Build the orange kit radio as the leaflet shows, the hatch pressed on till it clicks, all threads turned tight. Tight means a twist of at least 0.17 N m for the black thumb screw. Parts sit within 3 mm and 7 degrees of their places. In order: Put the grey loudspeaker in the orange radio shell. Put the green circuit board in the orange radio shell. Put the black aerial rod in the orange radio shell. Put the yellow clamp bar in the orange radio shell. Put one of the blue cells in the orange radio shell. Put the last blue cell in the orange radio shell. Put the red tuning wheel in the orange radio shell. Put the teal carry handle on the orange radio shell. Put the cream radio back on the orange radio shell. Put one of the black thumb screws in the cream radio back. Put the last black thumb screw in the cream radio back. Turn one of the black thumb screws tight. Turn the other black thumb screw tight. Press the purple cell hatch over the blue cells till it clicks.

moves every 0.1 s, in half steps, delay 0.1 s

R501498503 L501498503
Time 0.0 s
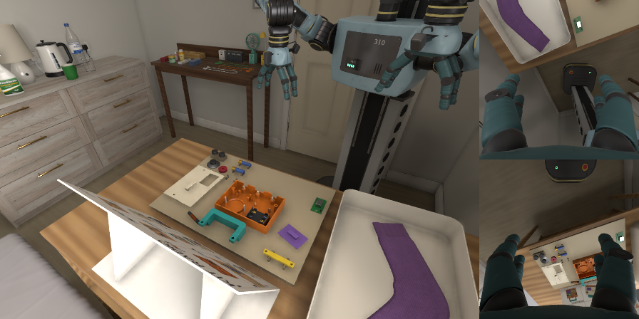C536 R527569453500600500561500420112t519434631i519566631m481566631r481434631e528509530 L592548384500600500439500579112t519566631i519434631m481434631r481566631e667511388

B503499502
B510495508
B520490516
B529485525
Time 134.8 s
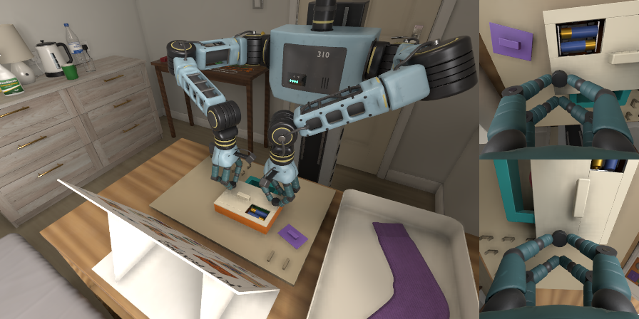C536 R485619396497600501444499417018t519484630i519518631m481506627r481495627e451543461 L522619378502600502426500567018t519518630i519483631m481494627r481505627e591532369

R523500513500658500500e501502498 L510498478500658500500e511516493
R525500507500658500500e504502495 L506498477500662500500e508516495
R525498501505658498500e507504486 L500498477499662502500e506516496
R525496496512658496500e511506481 L496498477499662502500e501518496
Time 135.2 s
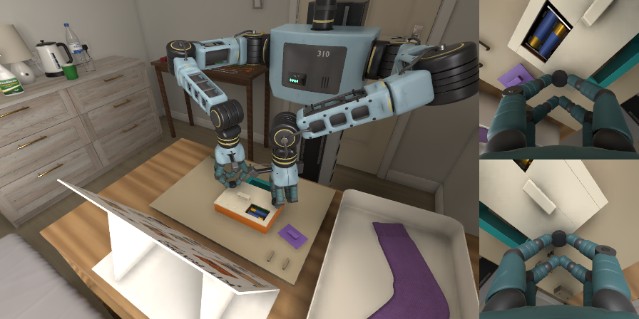C536 R488619398499600503401500488018t519483630i519517631m481506627r481495627e451544461 L523619374503600500499500600018t519518630i519484631m481494627r481505627e592534368

R521496491519658490500e511510483 L491498479502662501500e496514499
R518496485521658482500e506516489 L485498484500664500500
R513494483520658475500e494518504 L481498489500664500500
R507494481515658471500e485516522 L477498494500664500500
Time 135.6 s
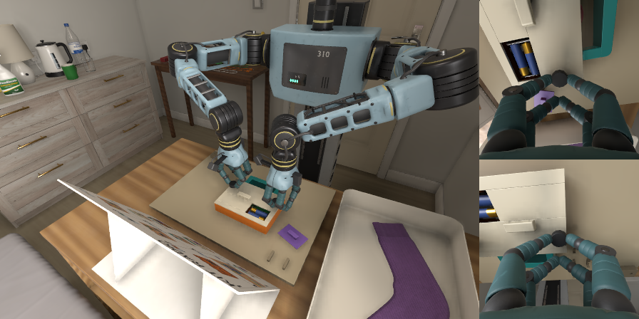C536 R491618397509599508426501568018t519483630i519517631m481506627r481495627e452545459 L522619371502600498576500565018t519518630i519483631m481494627r481505627e592536368

R502496482509658469500e476514542 L477498500500664500500
R498496482502658471500e468506557 L477498504502662501500
R494496483498658478500 L478498509502662501500
R493498485497658486500 L480498514502662501500
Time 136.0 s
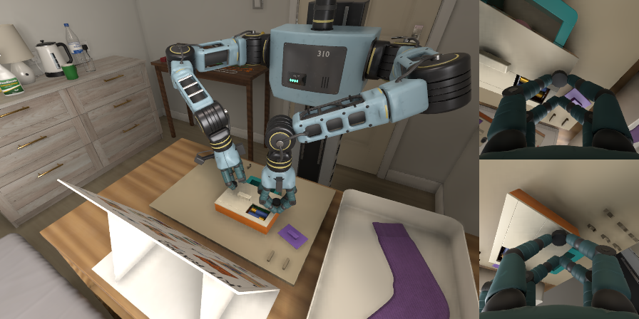C536 R492618394528596498504501600018t519483630i519517631m481506627r481495627e449546464 L518619370500600497598500481018t519518630i519483631m481494627r481505627e591538368

R490498486496658492500 L482498519499664502500e493512502
R491498490498658495500 L488498521499664502500e493508502
R488498493497658497500 L493498525499664502500e496508500
R487498495499658497500 L497498525500662500500e496510500
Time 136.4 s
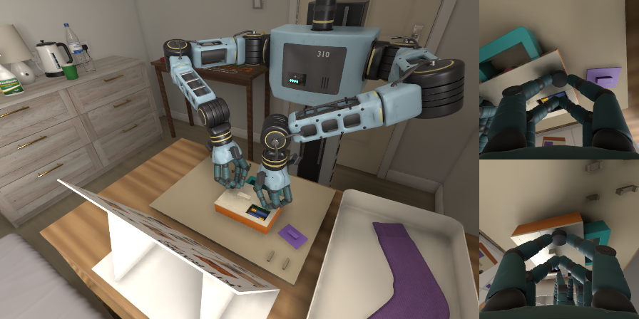C536 R491618391520595474579501562018t519483630i519517631m481506627r481495627e446544471 L515619372498600499547500412018t519518630i519483631m481494627r481505627e589541368

R485498499501658498500 L504498525500662500500e503508499
R487500501503652499500 L510498525500662500500e503506499
R489498500502612501500 L515498523502664501500e505506498
R493498502500566500500 L518498520502664501500e512506496
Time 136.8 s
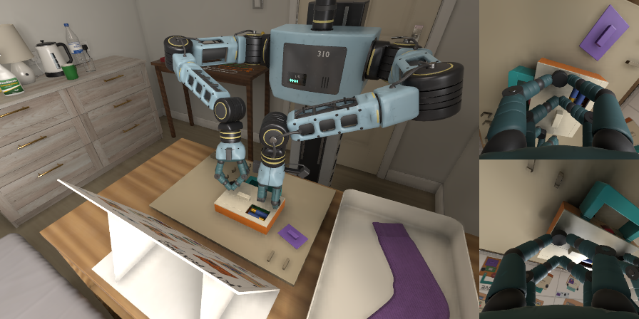C536 R488618390494595469598500482018t519483630i519517631m481506627r481495627e448541466 L515619376498600501462500408018t519518630i519483631m481494627r481505627e589542368

R497498501 L522498517500664500500e512506496
L523498513500654500500e512506496
L518498509500614500500e510504497
hold
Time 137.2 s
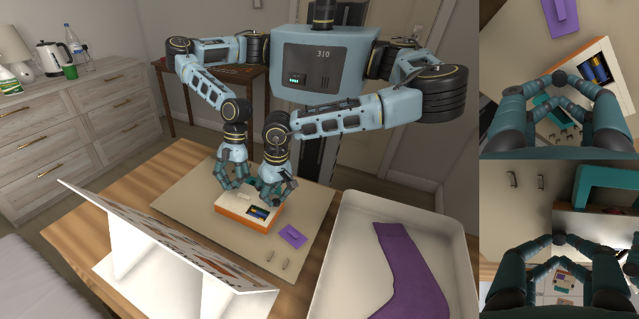C536 R486618390486595472589500455018t519483630i519517631m481506627r481495627e450541463 L518619379499600503404500471018t519518630i519483631m481494627r481505627e591542367

hold
hold
hold
hold
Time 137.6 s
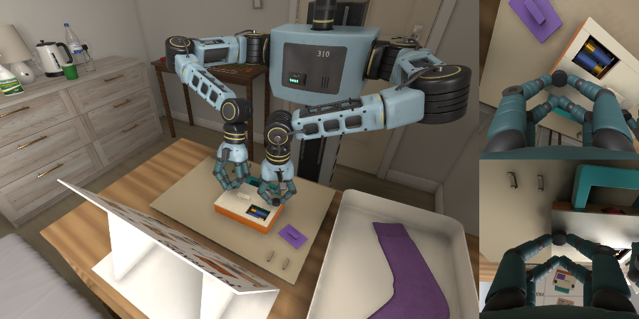C536 R486618390486595472589500455018t519483630i519517631m481506627r481495627e450541463 L519619379500600503400500499018t519518630i519483631m481494627r481505627e592543367

Rt500512496i500481492m500491496r500509496 Lt500488496i500519492m500510495r500490495
Rt500504499i500493498m500497499r500503499 Lt500496499i500507498m500503499r500497499
Rt500499500i500501500m500501500r500499500 Lt500501500i500499500m500499500r500501500
Rt500497500i500503500m500503500r500497500 Lt500503500i500497500m500497500r500503500
Rt500495500i500505500m500505500r500495500 Lt500505500i500495500m500495500r500505500
Rt500494500i500506500m500511502r500488502 L502498501t500506500i500494500m500488502r500512502
Rt500496500i500504500m500512503r500487503 L502498501t500503500i500496500m500488502r500513502
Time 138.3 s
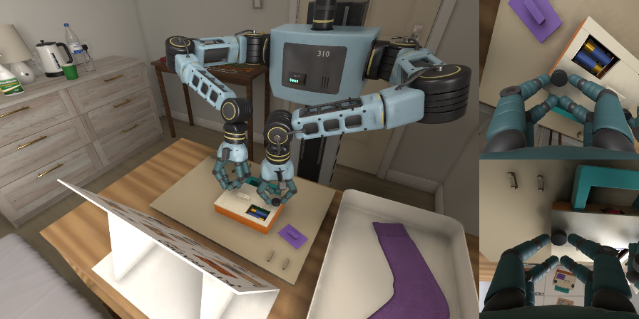C536 R487618390486595472589500455026t519478631i519521631m481510628r481491628e450541463 L519619379500600503400500499027t519522631i519479631m481490628r481509628e592543367

Rt500499500m500510503r500489503 Lm500489502r500511502
R502498501m500507502r500493502 Lm500493502
Rr500496501 Lr500504501
R502496501 L500498500500494500500
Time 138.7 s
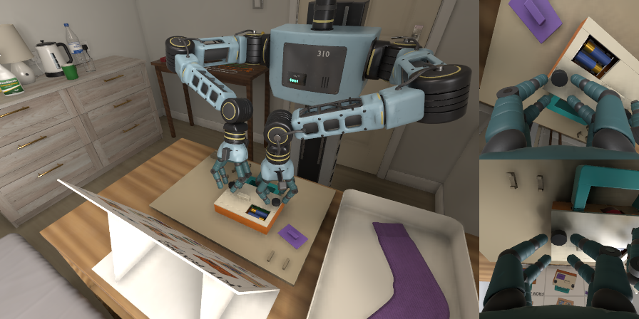C536 R487618390486595472589500455032t519476631i519524631m481521631r481479631e450541463 L519619379500600503400500499032t519524631i519476631m481478631r481521630e592543367

Rm500502500 L494494500500454500500
Rr500499500 L488492498500410500500m500499500
L482490496500374500500e488494504
R501498503500492500500 L482490491498358499500e485490505
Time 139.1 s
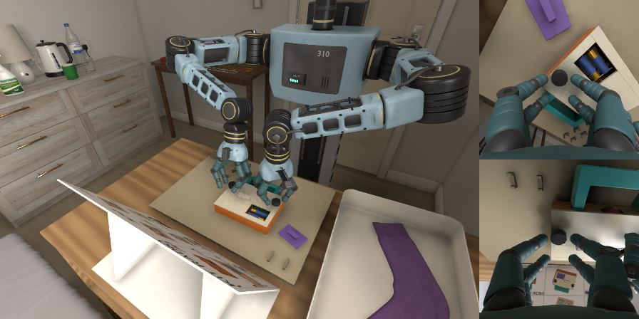C536 R487617390486595472589500455031t519476631i519524631m481523631r481477631e450541463 L518618379500600503404500471032t519524631i519476631m481477631r481523631e592543367

R506496502497456501500 L483490487498350499500e485488505
R510494502495412502500 L487494484498348499500e485492505
R515490501495378502500 L491496479500348500500e495494502
R516488502496360500500 L495498479500348500500e495494502
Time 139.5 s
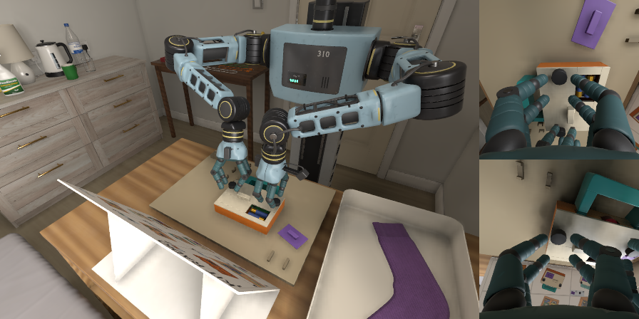C536 R488617390494595468598500480031t519476631i519524631m481524631r481477631e449541466 L515617376498600501455500411032t519524631i519476631m481477631r481523631e590541368

R516490504498354499500 L499498478500348500500e497494501
R515494506498352499500 L506500479498348499500e497494501
R514496507498352499500 L510500480498348499500e502492501
R513496511498352499500 L515500482500348500500e504490500
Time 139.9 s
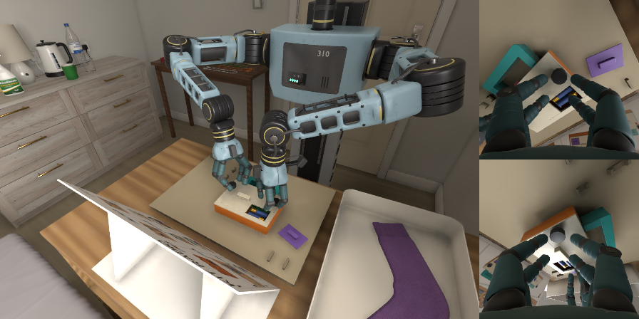C536 R490616391518594473583500555031t519476631i519524631m481524631r481477631e446541471 L515617373498600499535500406032t519524631i519476631m481477631r481523631e589540368

R512498513501350503500 L519498484500348500500e509488499
R512498515503350510500 L522498487500348500500e509486499
R511500517502350518500 L524500492500348500500
R508502520497350525500 L525500496500346500500
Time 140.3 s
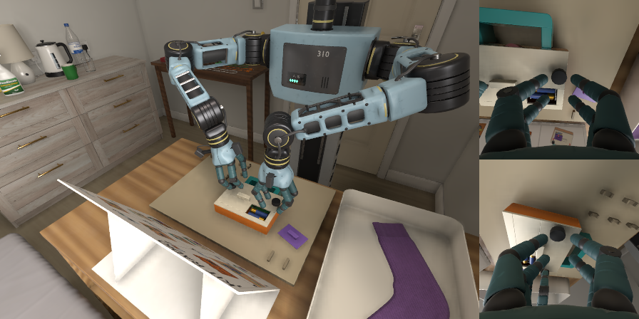C536 R492616393529595495517500598031t519476631i519524631m481524631r481477631e448544467 L517617370499600498593500462032t519524631i519476631m481477631r481523631e590538368

R503502520492352527500 L525500503498346499500e509490499
R499502521488352527500 L525498507498348499500e506486500
R492502521482352525500 L521498512500348500500e504484501
R487502519479352522500 L520498516500348500500e504486501
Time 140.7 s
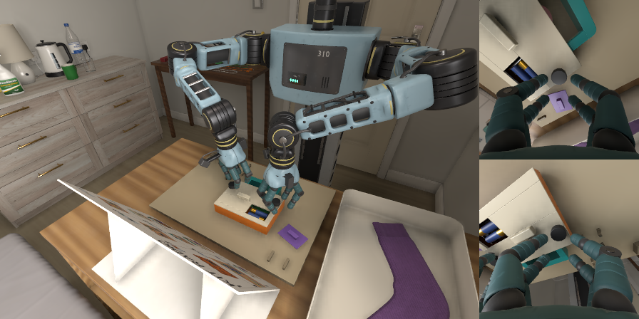C536 R492616396513599509440501580031t519476631i519524631m481524631r481477631e452544459 L521617370501600498590500543032t519524631i519476631m481477631r481523631e592536368

R484502515480352514500 L516498521500348500500e501486503
R481500510486352508500 L513500522501348498500e501488503
R479500505493352502500 L508500524500348500500e494488504
R478500501497352501500 L504502525500346500500e490490505
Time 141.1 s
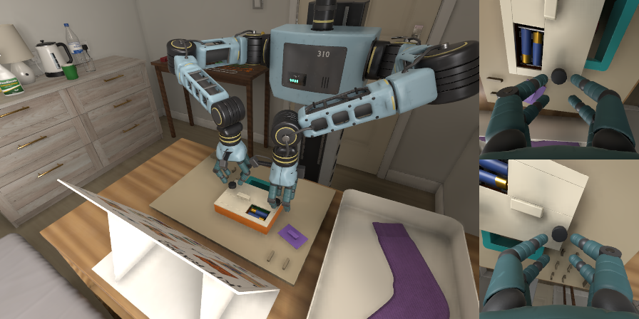C536 R489617398500600503401500512031t519476631i519524631m481524631r481477631e451542460 L523617373502600499529500596032t519524631i519476631m481476631r481523631e593533368

R479500494498352499500 L498504523500346500500e487490506
R480500490500352500500 L494506523500348500500e483492506
R483500487500352500500 L490508522500348500500e480492508
R487502484501352503500 L487508519501356498500e478492509
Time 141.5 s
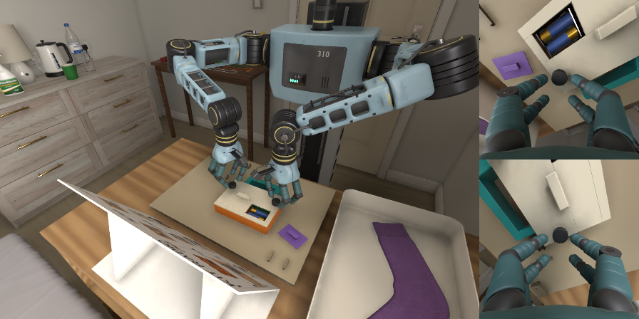C536 R485617397498600502423500437031t519476631i519524631m481524631r481477631e451543461 L523618377502600501448500586032t519524631i519476631m481476631r481523631e592531369

R494504483503352510500 L491506514500394500500
R499504480504352518500 L495502507500438500500
R505504481501352526500 L499500504
R507502481498360527500
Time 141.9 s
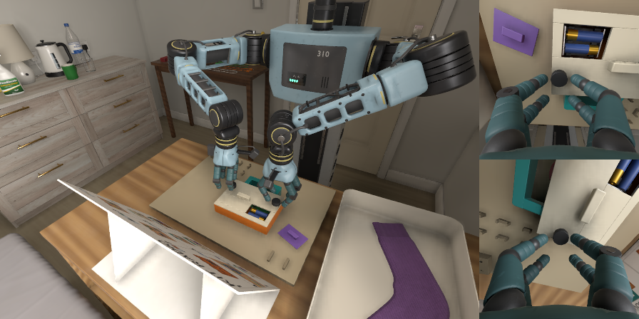C536 R484618394492600500492499400031t519476631i519524631m481524631r481477631e452543459 L521619378501600503411500546032t519524631i519476631m481476631r481523631e589530370

R507502488497396520500
R505500493498440512500
hold
L502500501
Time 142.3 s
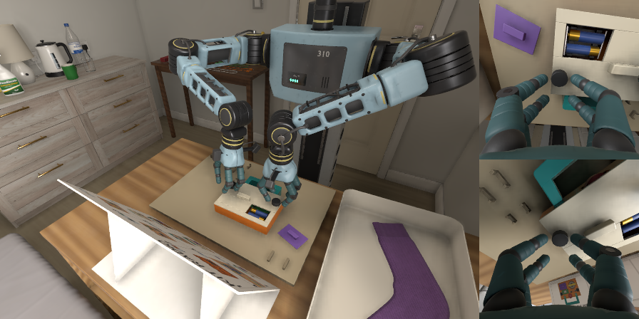C536 R485618392483598492545500411031t519476631i519524631m481524631r481477631e453542458 L521619379501600503410500544032t519524631i519476631m481476631r481523631e589530370

L502500501
hold
Rt500506500i500494500m500494500r500506500 Lt499495500i500506500m500506500r500495500
Rt500502500i500497500m500498500r500502500 Lt499497500i500502499m500502499r500499500
R500500500500502500500t500506498i500489497m500490497r500510497 Lt500494498i500510497m500510497r500490497
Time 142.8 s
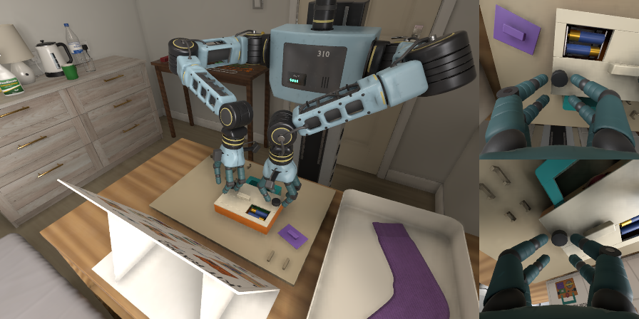C536 R485618392483598491547500412029t519477631i519523631m481523631r481478631e453542458 L521619378501600503410500544030t519523631i519477631m481477631r481522631e589530370

Rt500505500i500495500m500495500r500505500 L500498500498502499500t500496500i500505500m500505500r500496500
R498502499500504500500t500504500i500501500 L500498500498504499500i500503501m500503501
R497500501500504500500t500497501m500498501r500502501 Lt500503501i500497501m500502501r500499501
R497502501501512498500t500501500i500499500 L502500501500504500500m500503501r500497501
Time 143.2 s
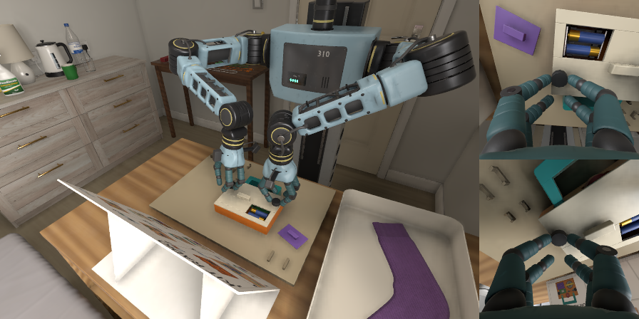C536 R485618392483598491546500411021t519482631i519519631m481516630r481484631e453542457 L521619378501600502411500545021t519519631i519481631m481484630r481516630e589530370

R496502505502548490500t500507498i500488497m500492497r500509497 Lt500497499i500506498m500504499r500497499
R496502511504590482500t500514495i500479492m500484493r500517492 L502500501t500489497i500516495m500512495r500489496
R497502520503626475500t500514494i500479491m500483492r500517491e491514512 Lt500484495i500524491m500519491r500481491
R500502523499646474500t500509497i500487496m500495498r500505498e486514520 L502498501500508500500t500484494i500524489m500519490r500481490
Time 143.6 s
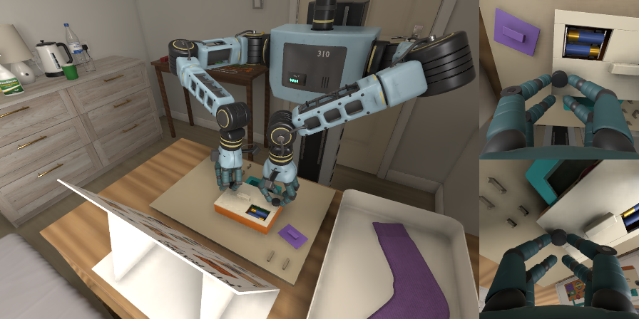C536 R484619392486599496526499404019t519482631i519518631m481509628r481492628e453543457 L521619378501600502411500546020t519519630i519482631m481489630r481512630e589530370

R505502525496654482500t500510496i500485494m500496498r500504498e486508520 L507498498500544500500t500484494i500525489r500486493e497500501
R511500523495658490500t500511496i500482493m500493497r500506497e489506517 L511498493500586500500m500513493
R516500521498658495500t500513495i500480491m500491495r500509495e495504509 L515498488500620500500
R519498518499658497500t500514494i500477490m500489494r500511494e499500502 L514498484500640500500
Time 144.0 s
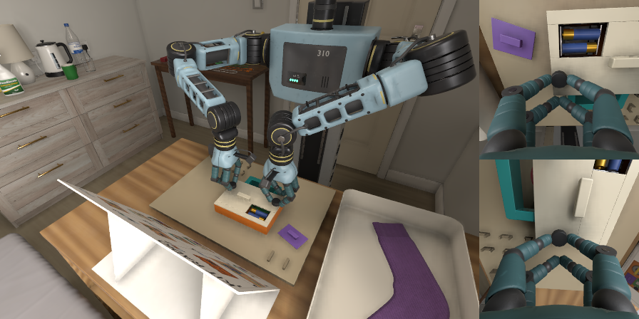C536 R484619396497600501448499414019t518483630i519518631m481507627r481494627e451544460 L522619378502600502421500562018t519517630i519483631m481495627r481506627e589530370

R523498513500658500500t500515494i500476489m500488494r500512494 L511498481500648500500
R524498509502660501500 L508498479500652500500
R525498501506660500500 L502498477500652500500
R525496496512660496500 L498498478500652500500e507520494
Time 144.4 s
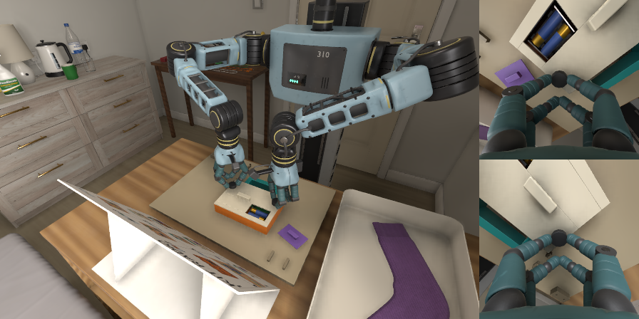C536 R487619398499600503401500484018t518483630i519517631m481506627r481495627e451544461 L523619375503600500487500599018t519517630i519483631m481495627r481506627e591532369

R521496491519660490500 L492500480500652500500e501516496
R516494487521658484500 L489498483500652500500e494516498
R511494483522658476500 L484498486500654500500e492516499
R507494481517658470500 L481498489500654500500e489516500
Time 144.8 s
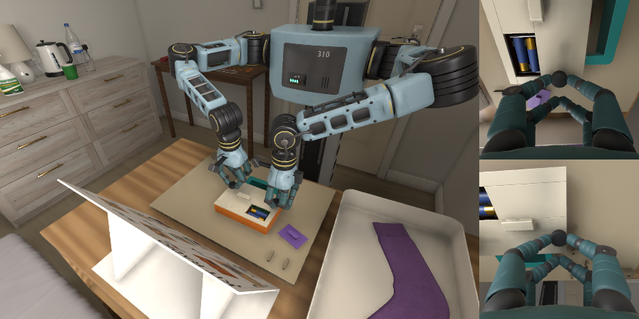C536 R491619397508599508424501565018t518483630i519517631m481506627r481495627e453546458 L522619371502600498564500577018t519517630i519483631m481495627r481506627e592535368

R501494481511660466500 L479498494500654500500e487514501
R495494483504660467500 L479498499500652500500e487516501
R493496485498660476500 L479498505500652500500e487516501
R492496486497658486500 L480498508500652500500e487518501
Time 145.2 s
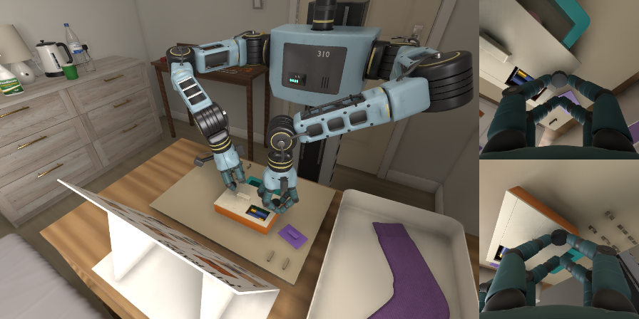C536 R492618393529596499500501600018t518483630i519517631m481506627r481495627e449548464 L519619370500600497600500504018t519517630i519483631m481495627r481506627e591537368

R492498488496658492500 L481498512500654500500e489514502
R490498492497658497500 L484500515501654498500e486514503
R489498494497658497500 L487500519500654500500e489512502
R486498497496658499500 L492498523500652500500e496512500
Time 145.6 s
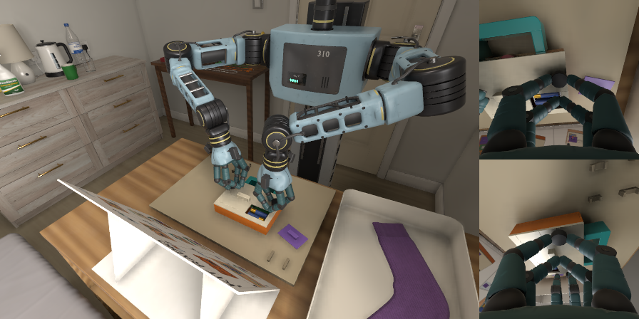C536 R490618390522594474577500564018t518483630i519517631m481506627r481495627e446545471 L516619371498600498570500429018t519517630i519483631m481495627r481506627e589539368

R485498499498658499500 L497498525500652500500e496508500
R487498501500652500500 L501498526500652500500e496510500
R491498501500612500500 L506498524500654500500e503508499
R495498502500566500500 L511498523500654500500e505508498
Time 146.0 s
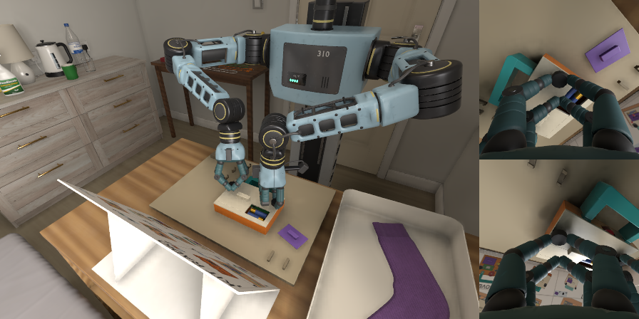C536 R487618390495594467599500485018t518483630i519517631m481506627r481495627e448543467 L514619374498600500495500400018t519517630i519483631m481495627r481506627e588541368

L514498520500654500500e508510496
Rt500513496i499480492m500492496r500508496 L518498520500652500500e508508496
R502498501t500508497i499487495m500498499r500501499 L522498515500652500500e512504496
Rt500506498i499490496m500501500r500499500 L522498510500644500500e512504496
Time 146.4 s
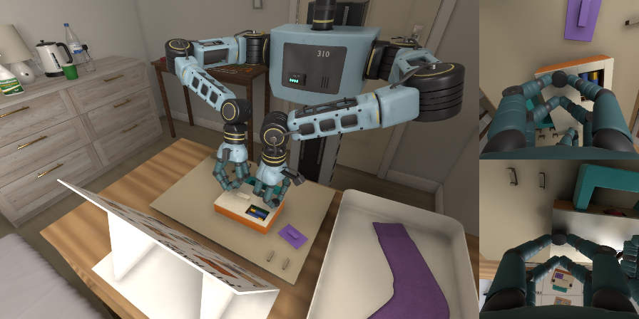C536 R486618390486594470591500458018t518483630i519517631m481506627r481495627e449543464 L516619378499600502422500437018t519517630i519483631m481495627r481506627e590542368

Ri499490497 L517498506500606500500e510504497
Ri499490497 L511498504500562500500e503504499
Ri499490497m500499500 Le500500500
Rt501508497i499489496m500498499r500502499
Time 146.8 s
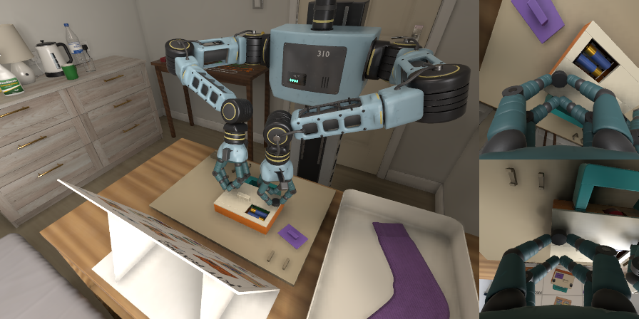C536 R486618390486594470590500457019t518482631i519518631m481508628r481493627e449543464 L519619379500600502400500496018t519517630i519483631m481495627r481506627e592542367

Rt501507498i498490497m500499500r500501500
Ri498490497
Rt500506498i499491497m500498499 Lt500488496i500519492m500509495r500490495
R502498501t500502499i500497499m500499499 Lt500496499i500507498m500503499r500497499
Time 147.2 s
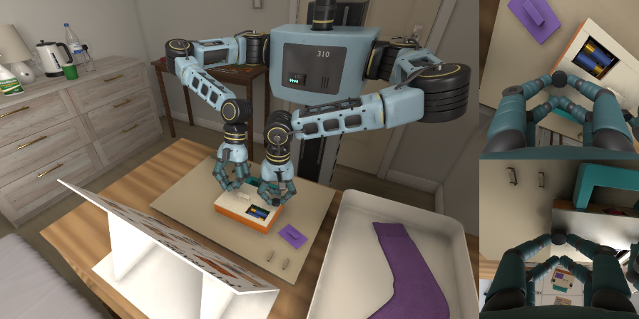C536 R486618390486594470591500458021t519481631i519518631m481508627r481493628e449543464 L519619379500600502400500500020t519518631i519482631m481494627r481507628e592542367

Rt500499500i500501500m500501500r500499500 Lt500501500i500499500m500499500r500501500
Rt500497500i500503500m500504500r500497500 Lt500503500i500497500m500497500r500503500
Rt500495500i500505500m500506501r500495500 Lt500505500i500495500m500495500r500505500
R501498503r500495500 Lt500506500i500494500m500488502r500511502
Rt500499500i500502500m500507501r500492501 Lt500503500i500496500m500487503r500512503
Ri500501500m500508502r500490502 Lm500489503r500510503
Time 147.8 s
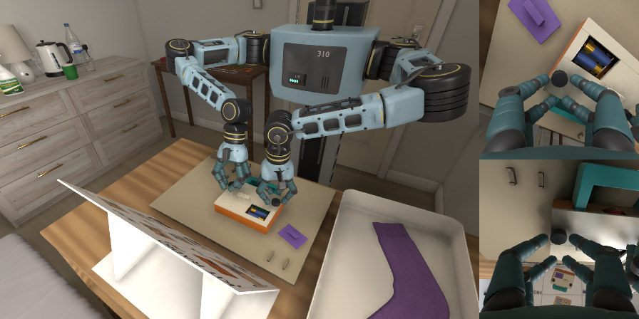C536 R486618390486594470591500457030t519477631i519523631m481513628r481488628e449543464 L519619379500600502400500500031t519524631i519477631m481487628r481514629e592542367

Rt499500500m500508502r500491502 Lt500499500m500493502r500507502
R502498501m500506502r500493502 L502498501m500496501
Rt500499500m500504501 L499496502500492500500
Rm500503501r500497501 L494494500500454500500m500498500
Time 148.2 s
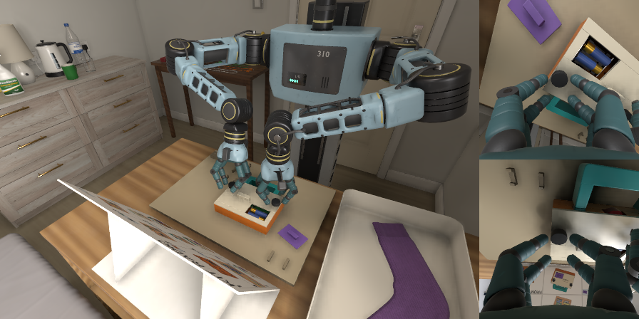C536 R486618390486594470590500457030t518477631i519523631m481521630r481479630e449543464 L519619379500600502400500500031t519524631i519476631m481478631r481522631e592542367

L486492497500410500500r500501500
L483490494500374500500e488494504
L482490491500356500500e485490505
Ri500501500 L483492487500350500500e485490505
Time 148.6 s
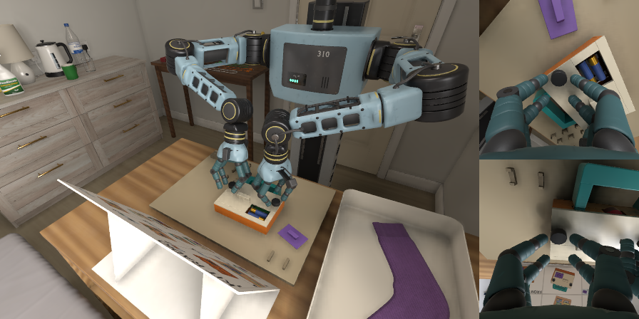C536 R486618390486594470590500457030t519476631i519523631m481523631r481477631e449543464 L517618378499600502411500454031t519524631i519476631m481477631r481523631e591542367

R501498503497492501500 L487494484500348500500e485492505
R506496500497452501500 L491496479497348501500e492492504
R511492500496406500500 L495498479497348501500e495494502
R514490503496368500500 L501498479500348500500e497494501
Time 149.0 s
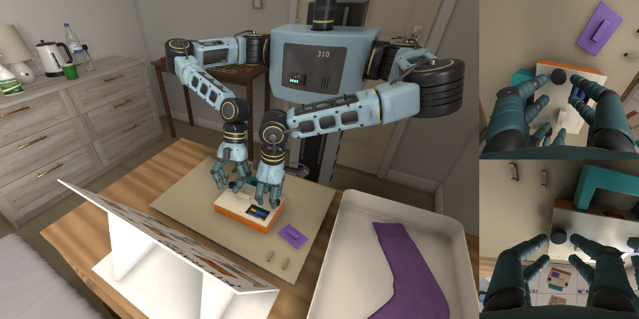C536 R487617390489594467595500469031t519476631i519524631m481523631r481477631e449543465 L515617375498600500473500404031t519524631i519476631m481476631r481523631e589540368

R518488504496350499500 L504498478500346500500e497494501
R515488506496344499500 L510498480500346500500e502490501
R515492506498342499500 L513500481500346500500
R514496509498340499500 L519500484499348502500
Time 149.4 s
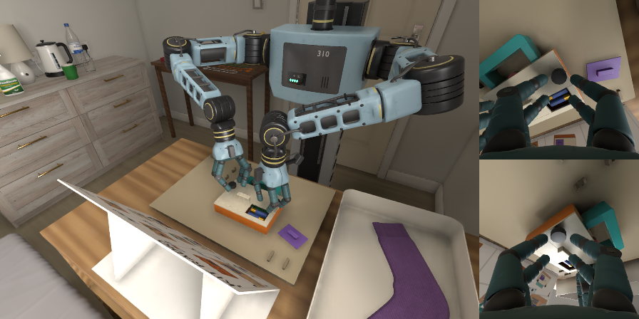C536 R490616390516594469589500546031t519476631i519524631m481523631r481477631e446543472 L515617372498600499554500416031t519524631i519476631m481476631r481523631e589539368

R513498511497340501500 L522500487497348501500
R512498515501338509500 L524498492498348499500e509488499
R513500518502338518500 L525498496500348500500e506484500
R509500521498338527500 L525498503500346500500e508482501
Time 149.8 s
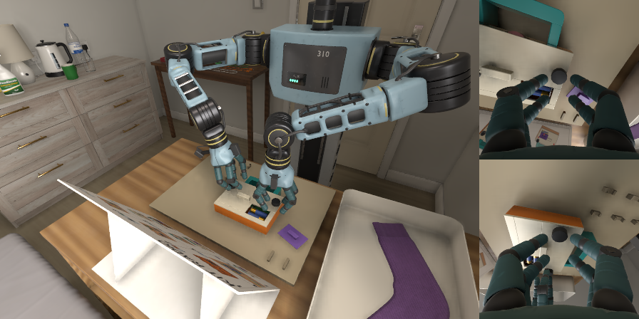C536 R491616393531595492522501597031t519476631i519524631m481523631r481477631e447546468 L518617370500600497598500483031t519524631i519476631m481476631r481523631e591538368

R505502521493340531500 L525498507500346500500e511486500
R499502521486342533500 L523500513500346500500e504486501
R492502523481342529500 L520498516500348500500
R487502519477342521500 L516500521498348499500
